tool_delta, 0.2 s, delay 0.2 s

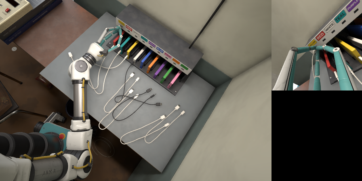R -25 693 537, 58 5 81, 18 96 -19, 1, tips 0 -8 199, 3 0 197, -7 7 199. Base. Camera 841, 8 95 31, 100 -8 0

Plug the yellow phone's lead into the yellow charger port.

R498500500500498500499t500507498i494498498m509491496 B500500500
